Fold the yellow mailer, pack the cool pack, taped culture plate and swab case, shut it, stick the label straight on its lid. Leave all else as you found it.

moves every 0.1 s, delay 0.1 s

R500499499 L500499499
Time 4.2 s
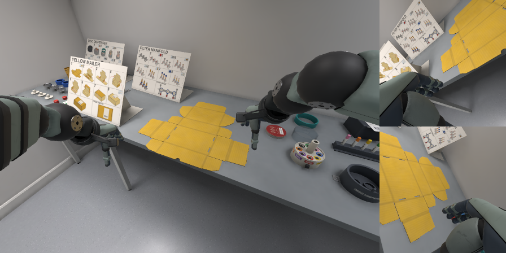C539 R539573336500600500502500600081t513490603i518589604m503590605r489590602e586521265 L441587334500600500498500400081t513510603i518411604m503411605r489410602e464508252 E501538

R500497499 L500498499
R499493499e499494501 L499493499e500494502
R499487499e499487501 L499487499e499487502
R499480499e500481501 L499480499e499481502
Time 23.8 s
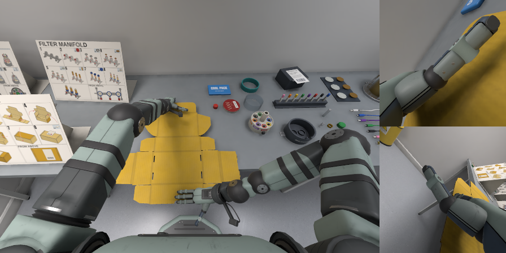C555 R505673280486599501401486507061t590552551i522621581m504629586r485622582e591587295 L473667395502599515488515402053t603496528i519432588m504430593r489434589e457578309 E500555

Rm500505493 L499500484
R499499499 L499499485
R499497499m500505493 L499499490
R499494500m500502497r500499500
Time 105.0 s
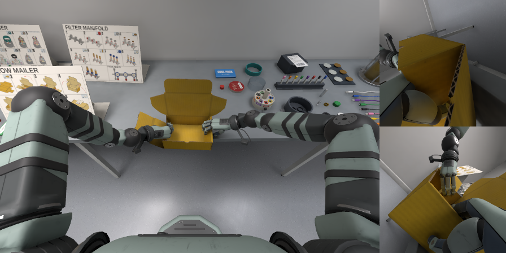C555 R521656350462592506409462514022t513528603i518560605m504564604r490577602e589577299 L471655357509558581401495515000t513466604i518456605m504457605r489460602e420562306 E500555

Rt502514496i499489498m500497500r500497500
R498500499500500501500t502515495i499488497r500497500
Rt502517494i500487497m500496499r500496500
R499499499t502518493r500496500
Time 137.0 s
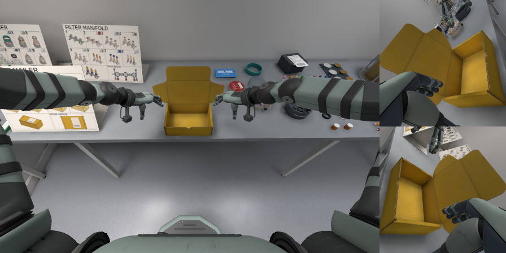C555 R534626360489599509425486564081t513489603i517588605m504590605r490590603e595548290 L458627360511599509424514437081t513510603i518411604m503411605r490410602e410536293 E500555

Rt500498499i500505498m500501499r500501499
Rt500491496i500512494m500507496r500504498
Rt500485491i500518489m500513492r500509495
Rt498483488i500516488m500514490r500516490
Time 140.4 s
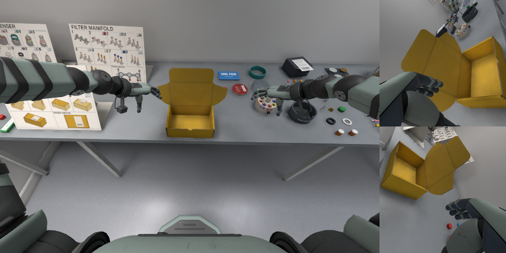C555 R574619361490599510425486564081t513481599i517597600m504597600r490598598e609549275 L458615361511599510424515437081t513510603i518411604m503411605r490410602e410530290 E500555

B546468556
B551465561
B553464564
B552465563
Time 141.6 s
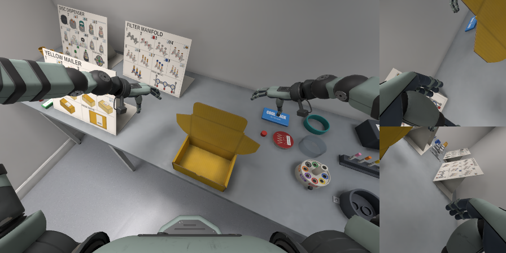C555 R573620359489599509425486564081t513481599i517597600m504597600r490598598e608549274 L457616359511599509424514437081t513510603i518411604m503411605r490410602e409529286 E500555

hold
hold
hold
hold
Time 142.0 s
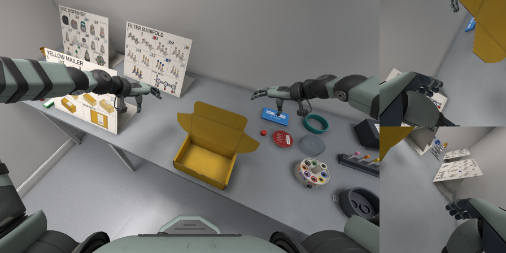C555 R573619361489599509425486564081t513481599i517597600m504597600r490598598e608549276 L458616360511599509424514437081t513510603i518411604m503411605r490410602e410530289 E500555

L500499498
hold
hold
hold
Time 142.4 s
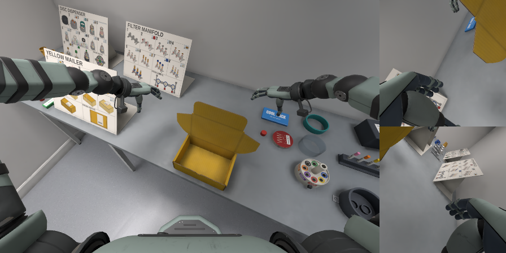C555 R573619360489599509425486564081t513481599i517597600m504597600r490598598e608549276 L458616360511599509424514437081t513510603i518411604m503411605r490410602e410530288 E500555

R496501477
R493502454
R492502441
R491502440
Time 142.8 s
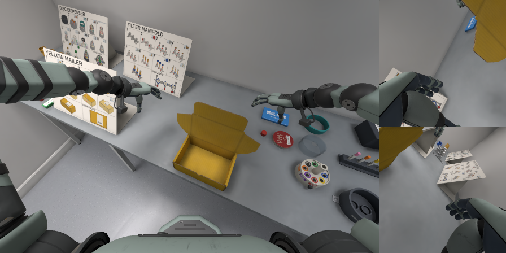C555 R572620348489599509425486565081t513481599i517597600m504597600r490598598e613549268 L458616360511599509424514437081t513510603i518411604m503411605r490410602e410530288 E500555

R491502442e522528454
R490503444e521547452
R489503445499498501500e515568456
R490503444497497503500e505570462
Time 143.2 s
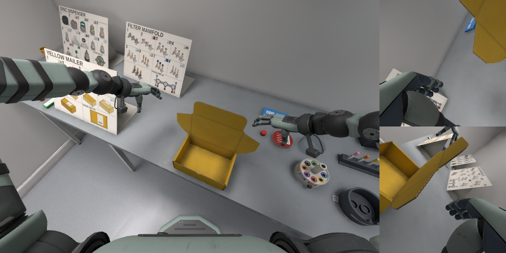C555 R568622326489599510425486564081t513481599i517597600m504597600r490598598e622561248 L458616360511599509424514437081t513510603i518411604m503411605r490410602e410530289 E500555

R493503443492492507500e498553468
R497504446487488512500
R498503455487489514500
R501502468490495511500
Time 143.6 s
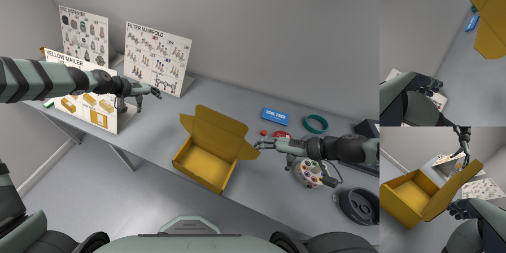C555 R565623303477597497419482557081t513481599i517597600m504597600r490598598e622586234 L458616360511599509424514437081t513510603i518411604m503411605r490410602e410530289 E500555

R505501483493502505500e498504488
R509500499495509500500e500497493
R514499517498517493500e503490503
R517498532500523488500e504487511
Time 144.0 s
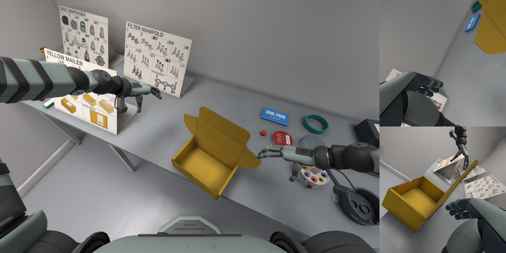C555 R567624299470595490424483563081t513481599i517597600m504597600r490598598e621590229 L458616360511599509424514437081t513510603i518411604m503411605r490410602e410530289 E500555

R520498542503528485500
R521498548505531485500
R522498549505530488500
R523497550504528491500
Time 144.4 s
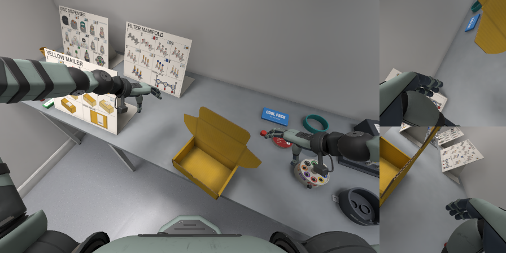C555 R576624317488599502452493588081t513481599i517597600m504597600r490598598e623583234 L458616360511599509424514437081t513510603i518411604m503411605r490410602e410530289 E500555

R524498551502525494500
R524499551500523497500
R524499550499521499500
R525498551498521499500
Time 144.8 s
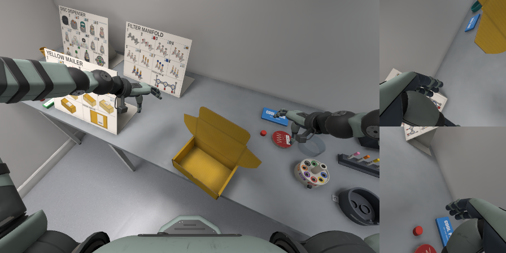C555 R587623338497600506485494599081t513481599i517597600m504597600r490598598e623565248 L458616360511599509424514437081t513510603i518411604m503411605r490410602e410530289 E500555

R525498551498521499500
R524497551498521499500
R524498550498521499500
R523498550498520499500
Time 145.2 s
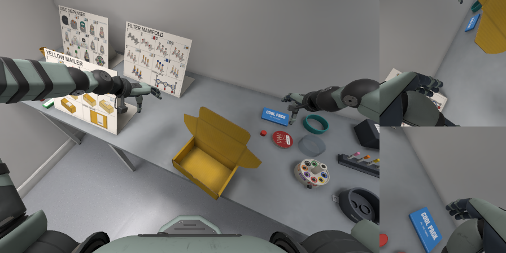C555 R597623359499600503514498599081t513481599i517597600m504597600r490598598e614550268 L458616360511599509424514437081t513510603i518411604m503411605r490410602e410530289 E500555

R521503546499518499500
R518511539499516499500
R513524526499512499500
R508536515500507499500
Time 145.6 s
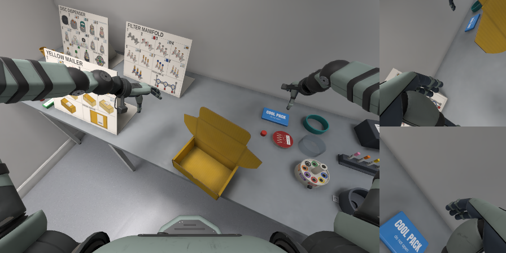C555 R606628378500600500540500592081t513481599i517597600m504597600r490598598e597553290 L458616360511599509424514437081t513510603i518411604m503411605r490410602e410530288 E500555

R504547505500503499500
R502549501
R500532498
R500512498501500500500
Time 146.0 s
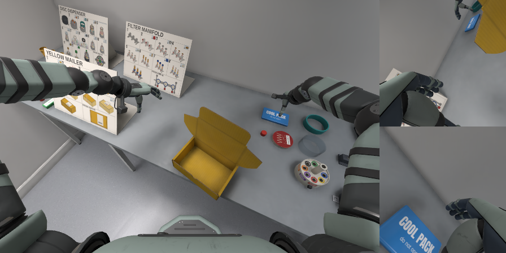C555 R607645380500600499543501590081t513481599i517597600m504597600r490598598e594562295 L458616360511599509424514437081t513510603i518411604m503411605r490410602e410530288 E500555

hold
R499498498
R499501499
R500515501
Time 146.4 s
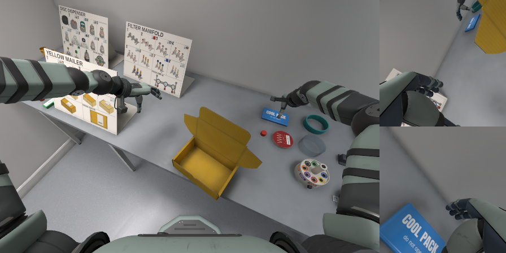C555 R607646380500600500543500590081t513481599i517597600m504597600r490598598e594564295 L458616360511599509424514437081t513510603i518411604m503411605r490410602e410530288 E500555

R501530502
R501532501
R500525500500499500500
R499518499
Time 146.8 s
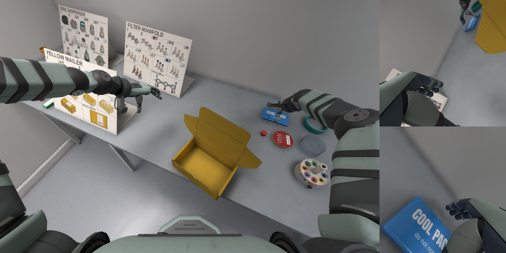C555 R608657381500600500543500591081t513481599i517597600m504597600r490598598e591571297 L458616360511599509424514437081t513510603i518411604m503411605r490410602e410530288 E500555

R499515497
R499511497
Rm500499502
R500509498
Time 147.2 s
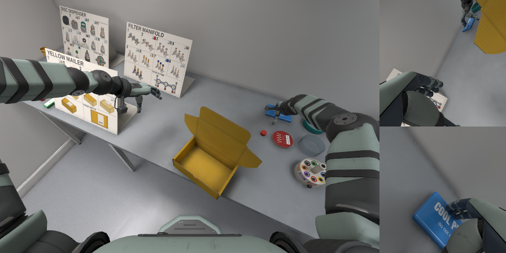C555 R608660383501600503542497591081t513481599i517598599m503599599r490598598e590575300 L458616361511599509424514437081t513510603i518411604m503411605r490410602e410530290 E500555

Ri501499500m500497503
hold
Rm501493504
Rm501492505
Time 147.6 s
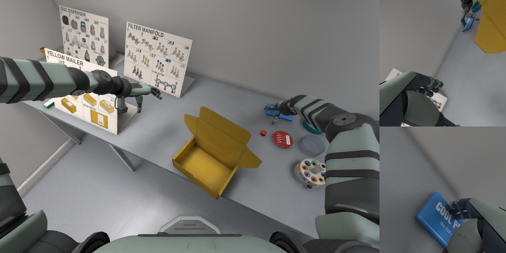C555 R608660383502600503542496591081t513481599i518598599m503603598r490598598e590576299 L458616360511599509424514437081t513510603i518411604m503411605r490410602e410530289 E500555

R500497495i500498501m501490505e502501499
R499482495m501489505e506488496
R500469497m501489504
R500460498i500501500m500498500
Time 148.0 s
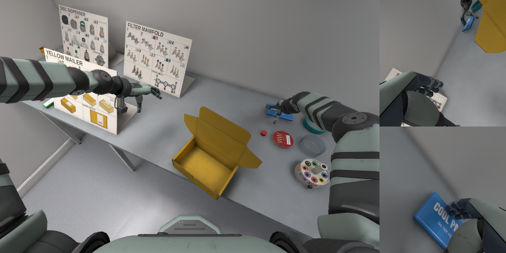C555 R608656381501600501542499591081t513481598i518596600m504594603r490598598e591573297 L458616360511599509424514437081t513510603i518411604m503411605r490410602e410530288 E500555

R499470496i500501500m500504498
R499485497
Rm500504498
hold
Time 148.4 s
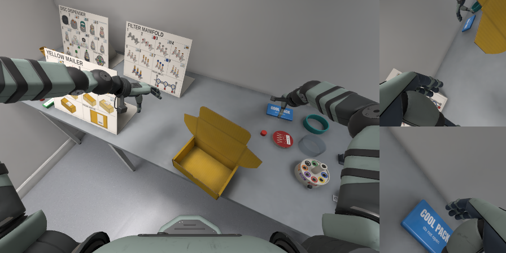C555 R608646381500600500542500591081t513481599i518597600m504596602r490598598e594565296 L458616360511599509424514437081t513510603i518411604m503411605r490410602e410530288 E500555

hold
hold
hold
hold
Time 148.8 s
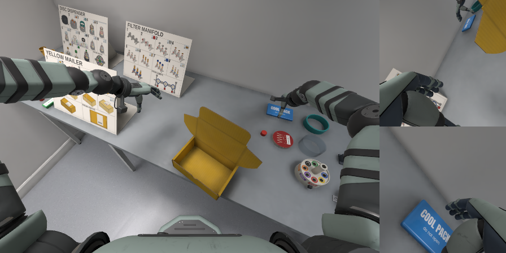C555 R608647381500600500542500591081t513481599i518597600m504598601r490598598e593565296 L458616360511599509424514437081t513510603i518411604m503411605r490410602e410530288 E500555

hold
hold
R499499498 B497494507
B492482523
B485467541
